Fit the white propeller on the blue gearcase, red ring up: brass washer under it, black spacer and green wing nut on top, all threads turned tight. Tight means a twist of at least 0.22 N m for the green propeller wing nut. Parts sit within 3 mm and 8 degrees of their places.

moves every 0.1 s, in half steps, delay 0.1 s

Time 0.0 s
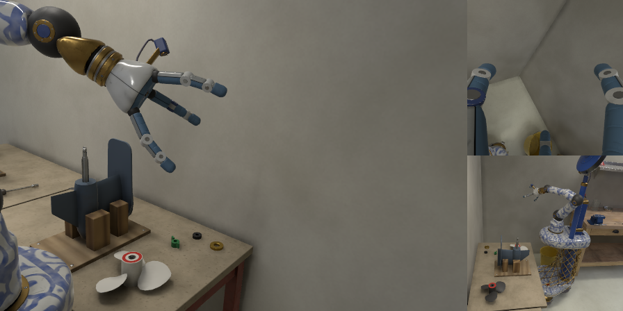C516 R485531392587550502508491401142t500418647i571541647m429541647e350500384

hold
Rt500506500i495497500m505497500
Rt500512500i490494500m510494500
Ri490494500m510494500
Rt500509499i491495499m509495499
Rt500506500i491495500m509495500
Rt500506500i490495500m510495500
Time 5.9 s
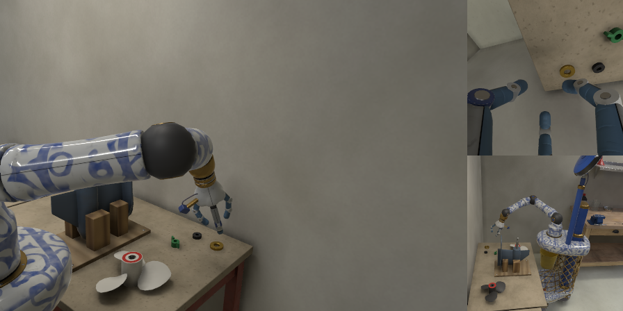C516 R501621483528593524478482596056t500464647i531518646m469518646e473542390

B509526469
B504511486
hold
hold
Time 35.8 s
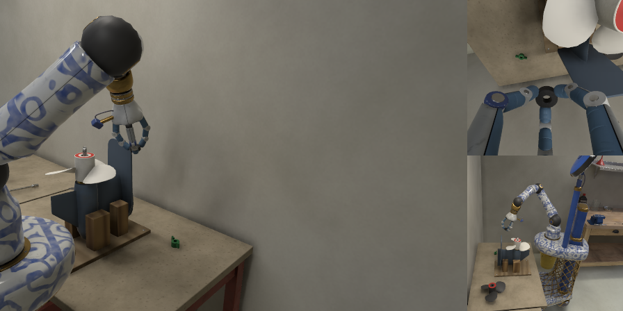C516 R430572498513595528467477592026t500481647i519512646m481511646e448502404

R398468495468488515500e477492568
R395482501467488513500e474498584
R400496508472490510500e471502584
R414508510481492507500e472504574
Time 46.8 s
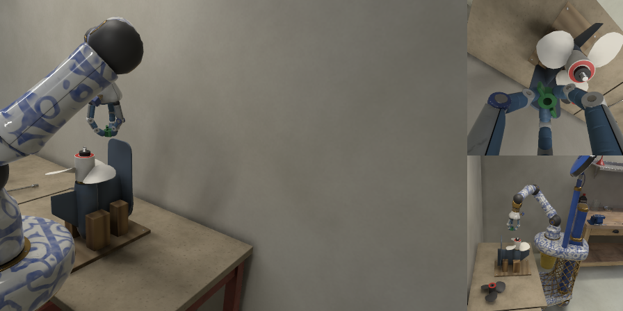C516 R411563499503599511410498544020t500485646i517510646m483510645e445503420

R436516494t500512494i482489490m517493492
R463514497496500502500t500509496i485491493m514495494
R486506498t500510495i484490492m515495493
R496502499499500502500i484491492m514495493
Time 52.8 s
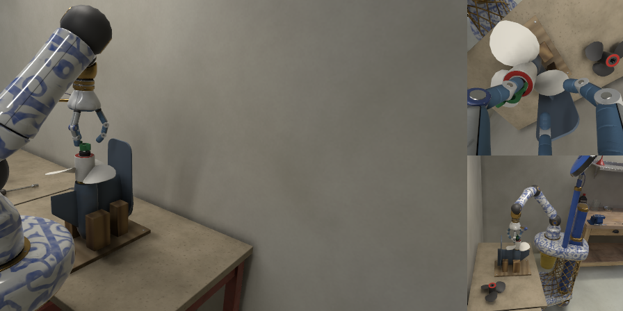C516 R392574510500600500511500599063t500457647i533518647m467519647e425497437

R526502510500468500500t500506499
R528500498500468500500t500505499
R525500484501468498500e525506484
R520502475501468498500t500501500
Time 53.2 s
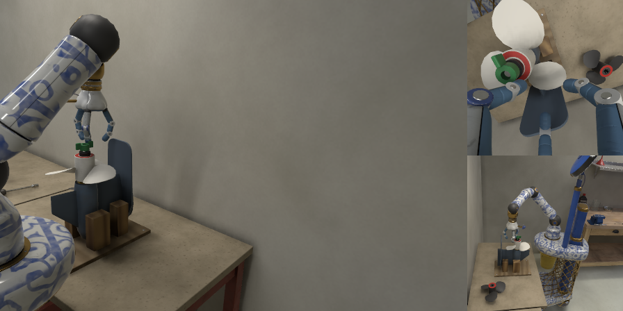C516 R397574513500600500484500599057t500465646i533518647m467519647e430500438

R511500467500470500500
R498500463500470500500t500497501
R485500460500468500500t500495501
R475500462499468502500t500494501
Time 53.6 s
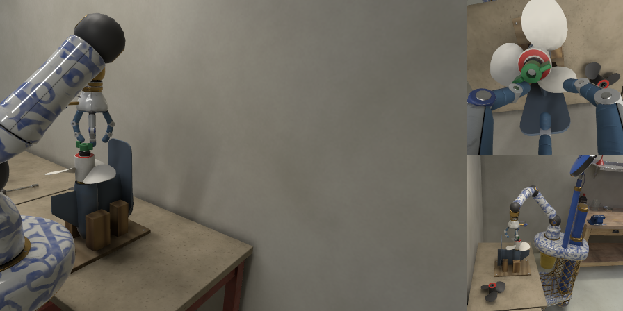C516 R399574507500600501464500593056t500468646i533518647m467519647e432499433

R464500471499468502500t500494501
R459500480500470500500t500495501
R461500490500474500500t500496501e499506513
R467500498499478502500
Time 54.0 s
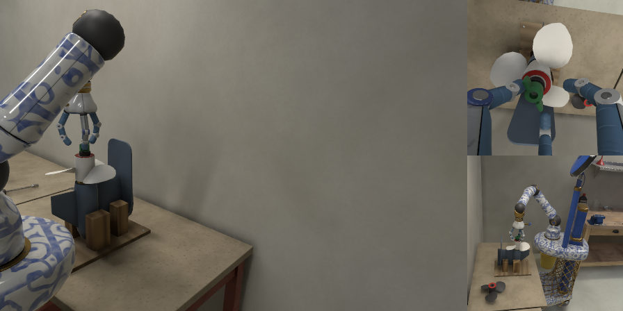C516 R392574500500600501443500582060t500461647i533518647m467519647e433498431

R480500501499488502500t500501500
hold
Rt500504499
Rt500505499
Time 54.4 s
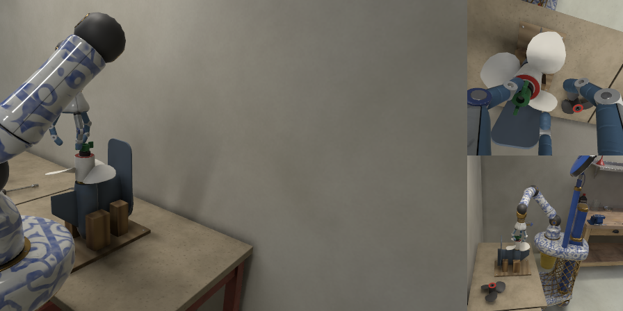C516 R387574500500600500434500575062t500458647i533518647m467519647e433499433

R499500502500500500500t500505499
R490500505500492500500t500505499
R481500510500484500500t500506499
R479500518500478500500
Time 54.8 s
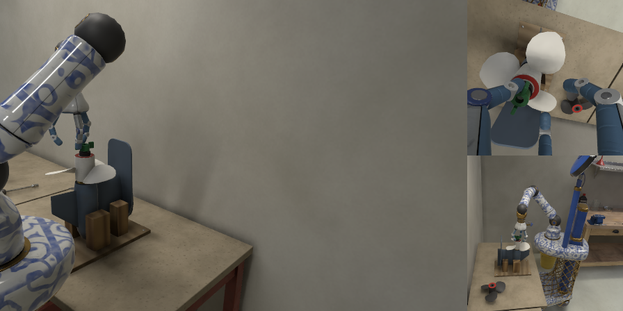C516 R386574500500600500431500572061t500460647i533518647m467519647e432500435

R482500524500472500500t500506499
R490500526500468500500t500506499
R503500527500468500500t500505499
R516500522502468501500
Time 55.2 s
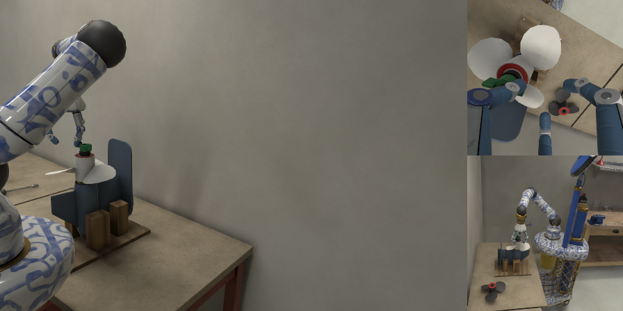C516 R383574505500600499417500556058t500464646i533518647m467519647e432504441

R523500513503468500500e520520504
R531500501501470498500t500499500
R533502489500468500500t500497501
R530502478500468500500t500496501
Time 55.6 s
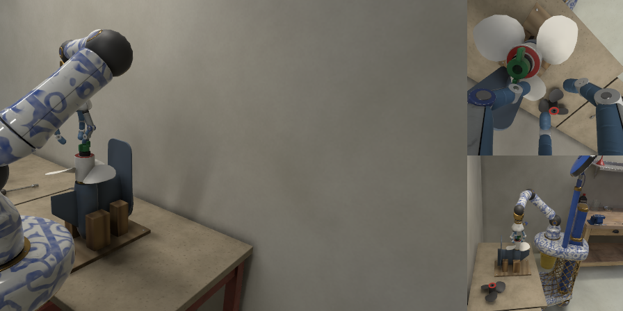C516 R387574507500600500407500538055t500468645i533518647m467519647e435507441

R523500467500470500500t500494501
R514500459500468500500t500494501
R506500454500468500500t500493501
R496500454500470500500e521506479
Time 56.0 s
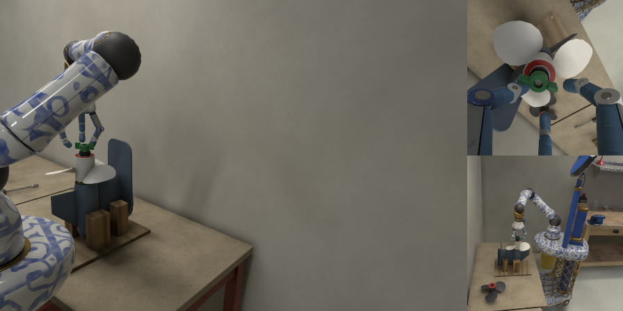C516 R393574500500600501401500511058t500465646i533518647m467519647e442507433

R484500457497470500500t500496501
R474500466497470500500t500498501
R467500477499470502500
R467500487500470500500t500502500
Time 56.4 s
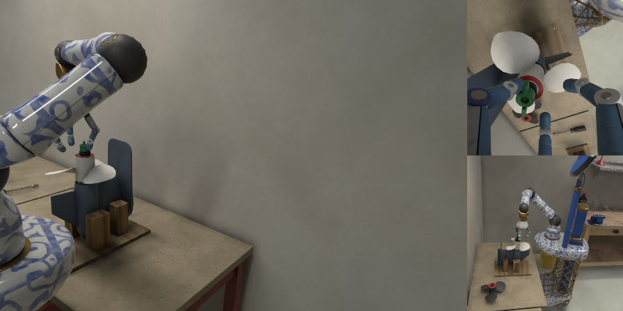C516 R389574492500600500401500488062t500458647i533518647m467519647e444509432

R467500498500468500500t500504500
R472500510499468502500t500506499
R480500523499468502500t500506499
R494502532500468500500t500504499e499526531
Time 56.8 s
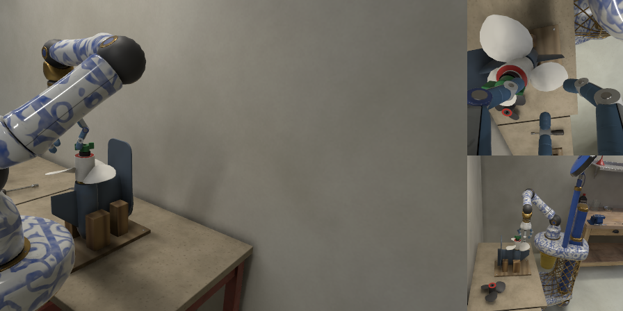C516 R383574491500600500406500465060t500461647i533518647m467519647e442511437

R506502529502468501500
R519502524500468500500
R528500519500468500500t500498500
R537500509500468500500t500496501
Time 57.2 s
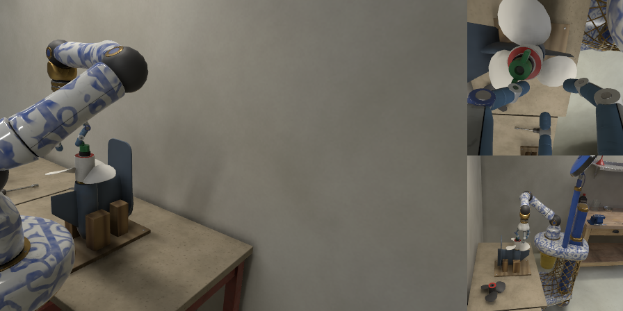C516 R385575497500600499418500443056t500467646i533518647m467519647e444516441

R542502497500470500500t500495501
R538502491500474500500t500494501
R530500487500478500500t500494501
R519500490500488500500t500494501
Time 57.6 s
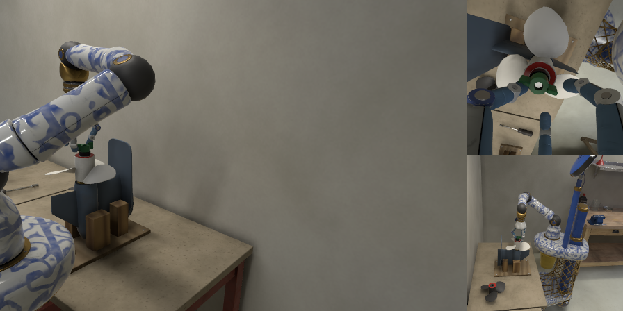C516 R392575497500600500430500428058t500465646i533518647m467519647e448518438

hold
hold
Rt500499500
R500498500500502500500t500502500i497499500m502499500
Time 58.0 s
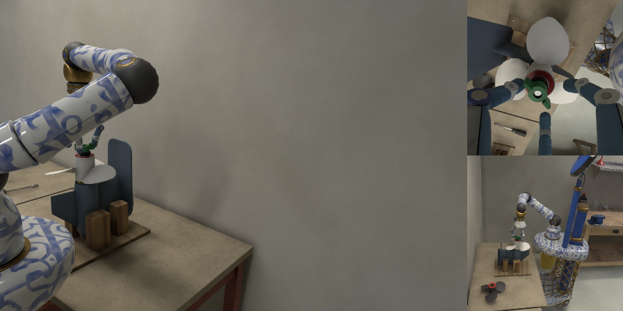C516 R394575496500600500434500424061t500460647i533518647m467519647e450519437

R502500501500516500500t500506500i495498500m504498500
R503502503500532500500e497494497
R505500504500538500500t500506500i495497500m504497500
R505500504500538500500t500507499i495497500m504497500
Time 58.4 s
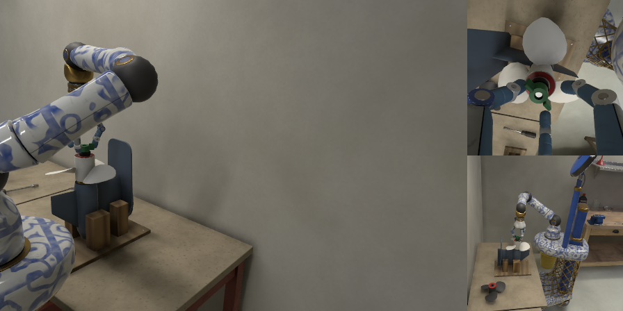C516 R395575496500600500423500436053t500464647i529517647m471517647e449518436

R503502503500538500500t500507499m504497500
R503502503500540500500t500506500i495497500m504498500
R505500504500540500500t500506500i495497500m504498500e495490496
R505500504500538500500t500506500i495497500m504498500
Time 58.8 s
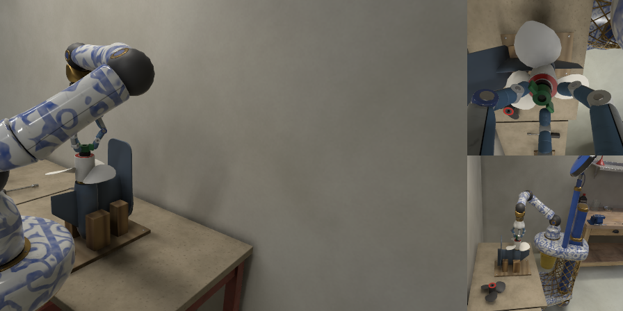C516 R395575497500600500408500461041t500470647i523514647m475514647e447515435

R505502504500538500500t500506499i495497500m504498500
R503502503500542500500t500506500i495497500m504498500
R502500501500558500500t500506500i495497500m504498500
R500500500500576500500t500506500i499499500m504498500e483472485
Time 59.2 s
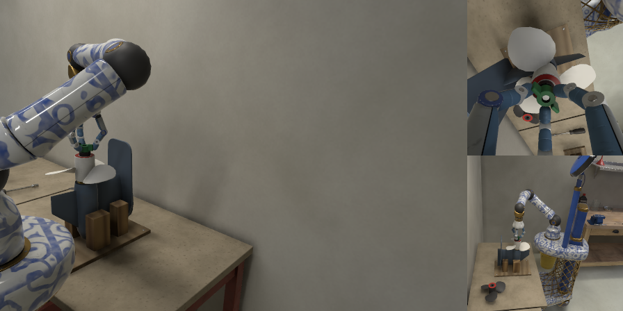C516 R396576498500600500400500492031t500475647i518511647m479512647e446512434

R500500500500582500500t500507499m504498500
R500500500500584500500t500508499m504498500
R498500499500584500500t500508499m504497500e476466485
R497500497502582501500t500509499m504497500
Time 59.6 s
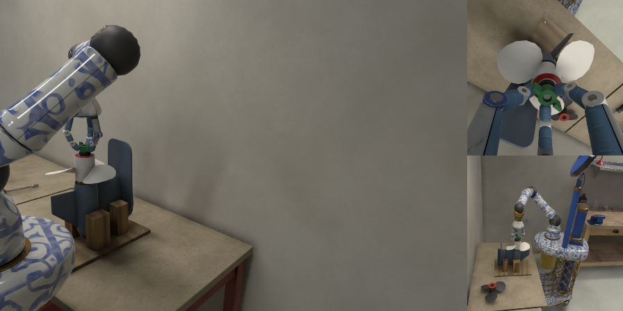C516 R397576498500600500415500552027t500478648i521511648m484510647e441505431

R494500498502572501500t500510498m504497500
R491500498500560500500t500510498m505497500e478480491
R490500499500534500500t500511498m505498500
Rt500512497i493500498m500500499
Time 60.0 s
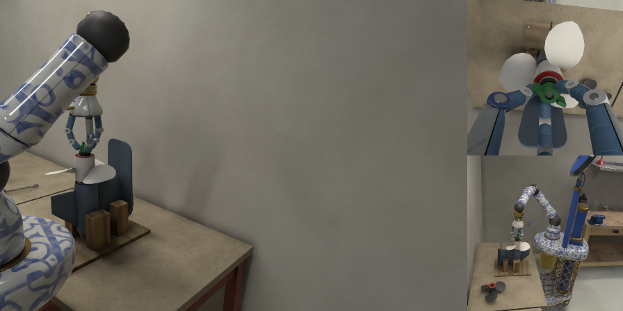C516 R398575498500600500450500587025t500480650i526510649m488507647e436499428

Rt500512497i492501498
Rt500513497m499500499
Rt500503497i488497498m497501500
R484502500500496503500t500496495i491500497m493504500
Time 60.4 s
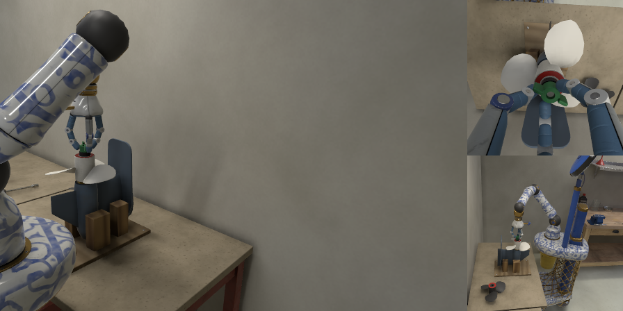C516 R399575498501600500451500587025t500482650i526511649m488507646e436498428

R484502500500490503500t500489494i495503497m488507500
R486500498500488500500t500484494i501507496m485509500
R488498495500488500500t500479495i508512497m484510500
R491496492500488500500t500479497i510509499
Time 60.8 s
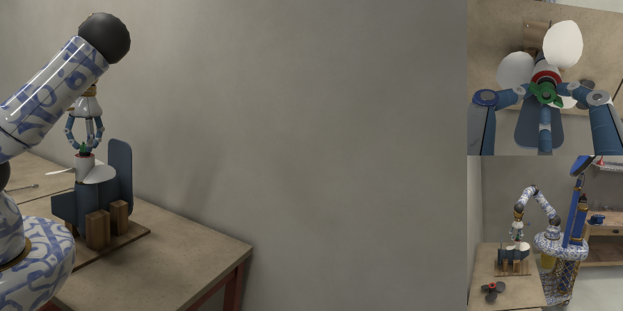C516 R397576499500600501444500583040t500471644i524514646m475514646e436499428

R494496492500486500500t500482499i509505501m493504500
R498498499500486500500t500497503i504501501
R502498501497488500500t500505504i502499501
R500490500500492500500t500508504
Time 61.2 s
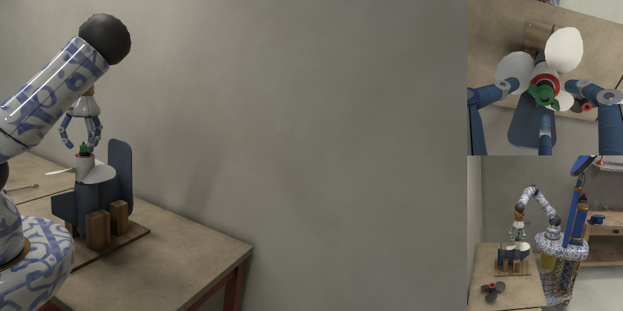C516 R396575498500600500435500576066t500455644i533520646m467519646e437500429

R498478499
R501464498
R503454500
R513454498501500498500e499492483
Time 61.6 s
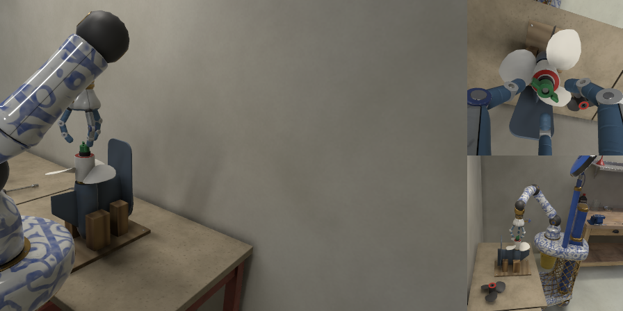C516 R396570498500600501434499575062t500461646i534520646m466519646e436499427

R527454497508500497500e504490471
R545458494514500493500e508488454
R561458495518500492500
R573458492522500493500
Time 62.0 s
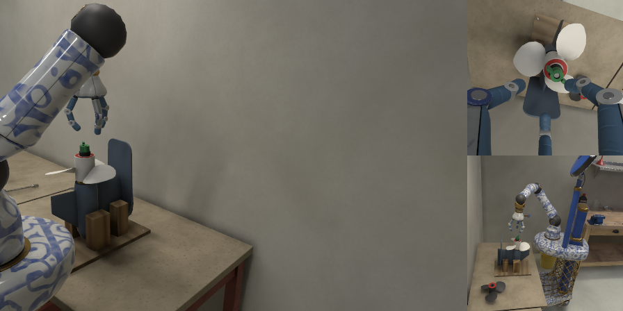C516 R406559497504599510434495575062t500461646i534520646m466519646e438496417

R580458491524500491500
R576462492522500490500
R566468494521500492500
R546478496515500495500
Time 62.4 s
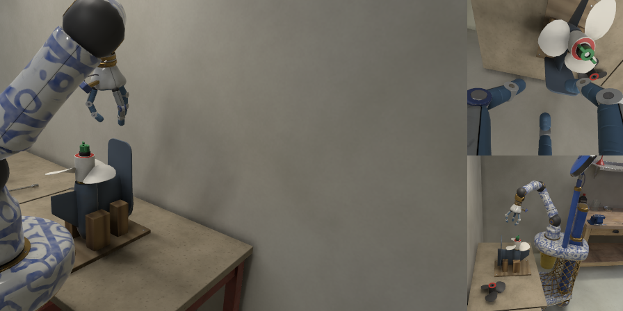C516 R422550496509596527433486573062t500461646i534520646m466519646e441496402

R528486495508500497500
R513494501
R503498500501502498500e504502501
hold
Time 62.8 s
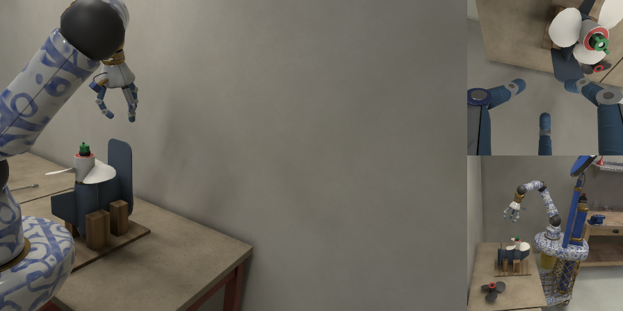C516 R426548496511594531433484573062t500461646i534520646m466519646e443497399

hold
hold
hold
hold
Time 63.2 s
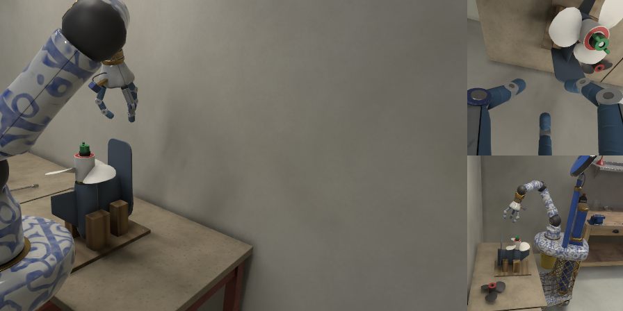C516 R426548496511594531433484573062t500461646i534520646m466519646e443497399

hold
hold
hold
hold
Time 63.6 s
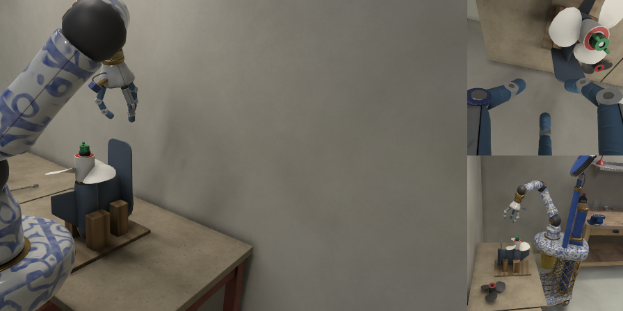C516 R426548496511594531433484573062t500461646i534520646m466519646e443497399

done
